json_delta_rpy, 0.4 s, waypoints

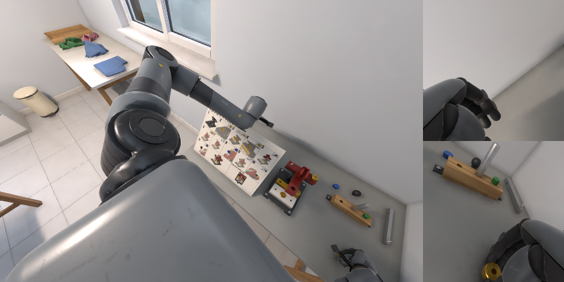R 465 -327 798, 1 0 -100, 93 -37 0, 18, tips 17 31 122, 25 67 124, 6 66 123, -13 40 63. L 576 321 975, -7 18 -98, -94 -34 1, 35, tips 16 -21 124, 26 -72 125, 6 -73 125, -13 -40 67. Base. Head 50 55. Camera 96 55 1534, 37 44 -82, 77 -64 0

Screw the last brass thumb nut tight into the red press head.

{"right": {"position": {"x": 0.0, "y": 0.0, "z": 0.1}, "grip": 0.03, "thumb": {"thumb_x": 4.2, "thumb_y": 30.0, "thumb_z": -13.1}, "index": {"index_x": -2.0, "index_y": -18.7, "index_z": -6.1}, "middle": {"middle_x": 0.0, "middle_y": -15.4, "middle_z": -5.5}, "ring": {"ring_x": 0.0, "ring_y": 0.1, "ring_z": -4.0}}, "left": {"position": {"x": 0.1, "y": 0.1, "z": 0.0}, "thumb": {"thumb_x": 0.1, "thumb_y": -0.1, "thumb_z": 0.0}, "index": {"index_x": 0.4, "index_y": 0.2, "index_z": 0.0}, "middle": {"middle_x": 0.0, "middle_y": -0.3, "middle_z": 0.3}, "ring": {"ring_x": 0.0, "ring_y": 0.0, "ring_z": 0.1}}}
